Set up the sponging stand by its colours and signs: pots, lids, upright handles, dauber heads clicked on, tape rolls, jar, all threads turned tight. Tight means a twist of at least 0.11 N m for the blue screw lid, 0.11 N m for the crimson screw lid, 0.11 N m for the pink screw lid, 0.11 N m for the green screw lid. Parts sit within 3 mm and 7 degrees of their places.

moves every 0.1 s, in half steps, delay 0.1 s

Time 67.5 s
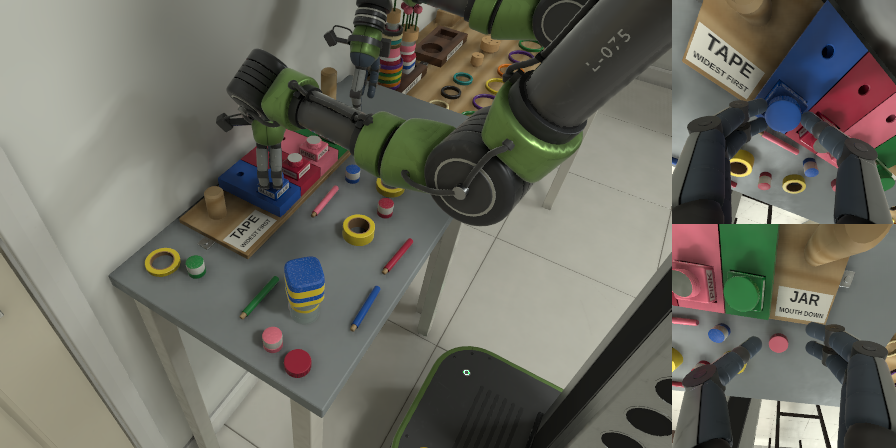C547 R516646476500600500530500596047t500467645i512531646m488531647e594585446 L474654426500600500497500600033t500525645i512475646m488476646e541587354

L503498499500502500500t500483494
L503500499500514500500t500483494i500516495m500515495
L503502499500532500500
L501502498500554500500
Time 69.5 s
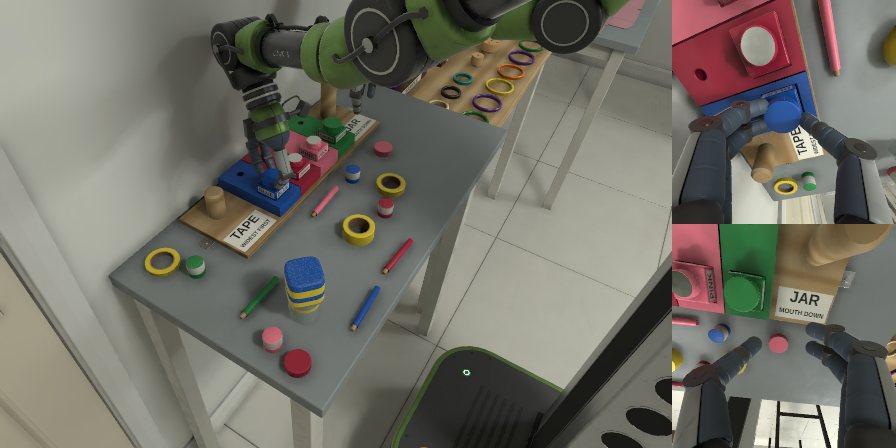C547 R516646476500600500530500596047t500467645i512531646m488531647e594585446 L474655425500600501531501405030t500524644i512476646m488477646e523566382

L503498497497638503500
L503500499499636504500
L503500499499636502500
L501500498499636502500
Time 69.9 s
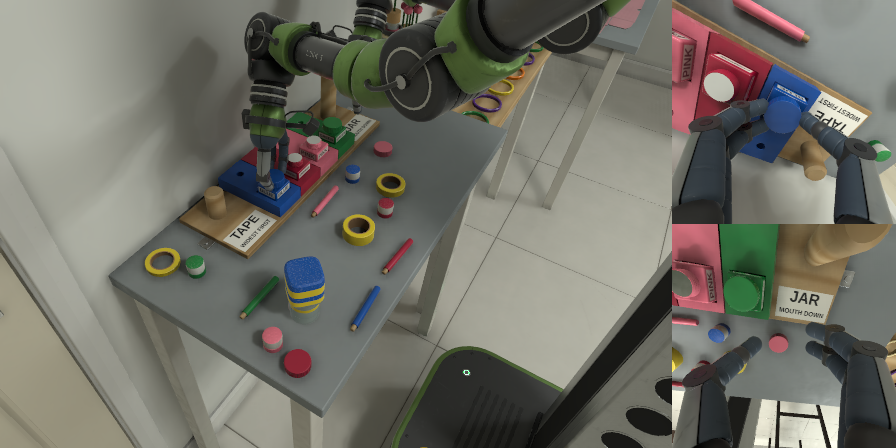C547 R516646476500600500530500596047t500467645i512531646m488531647e594585446 L474655425501600501465501406030t500524644i512476646m488478646e534576375

L501500498499638504500
L501500498499638504500
L501498498501636504500
L501498498501624503500
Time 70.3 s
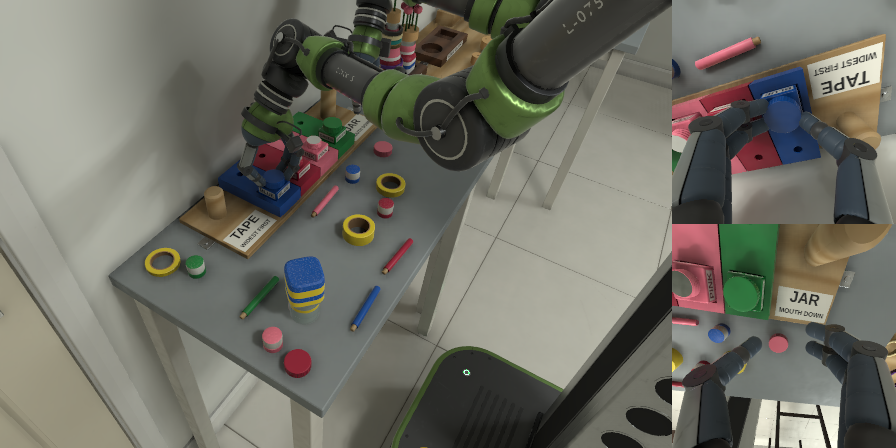C547 R516646477500600500530500596047t500467645i512531646m488531647e594585446 L474655426501600500410501457030t500524644i512476646m488478646e542584364

L501498498501610503500
L503498499501588503500
L503498499501568503500
L499498496501542503500t500482494m500509498
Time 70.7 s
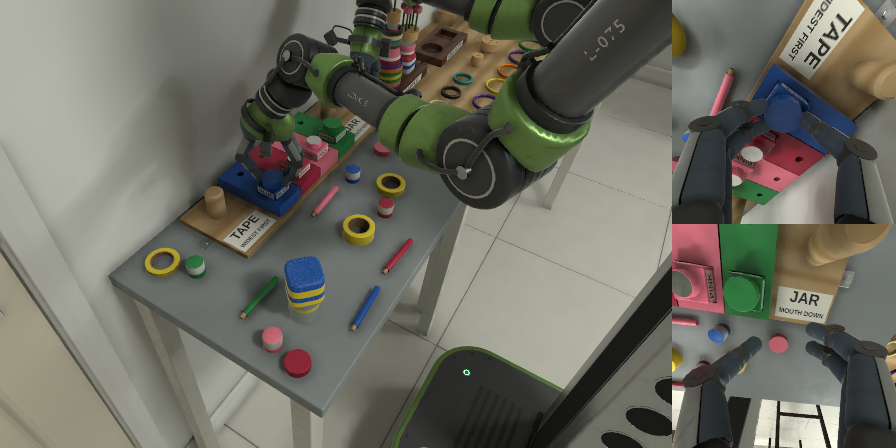C547 R516646477500600500530500596047t500467645i512531646m488531647e594585446 L474655426501600499401501514029t500524644i512475646m488480645e546587357

L498500493501522503500
L498500493
Li500518495
hold
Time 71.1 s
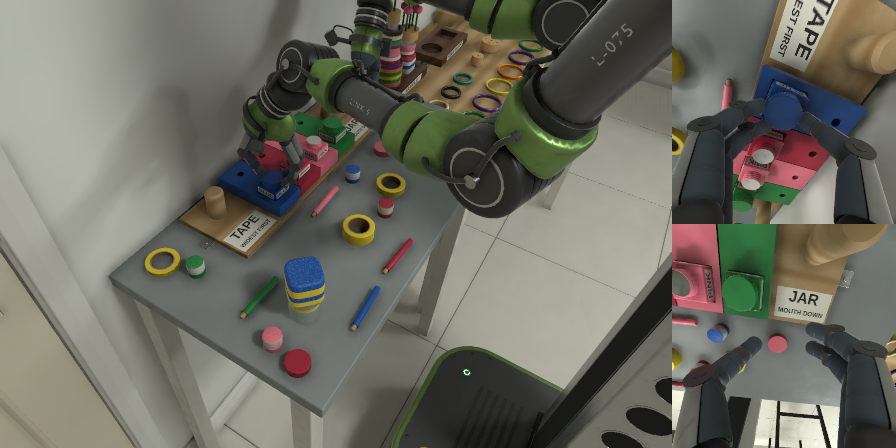C547 R517646477500600500530500596047t500467645i512531646m488531647e594585446 L474655427500600500404500526029t500523644i512474646m488481645e547588356

hold
R506504494512482508500 Lt500490497i500512497m500505499
R512512489524464516500 Lt500498500i500502500m500501500
R517520485540440525500 Lt500502500i500499500m500498500
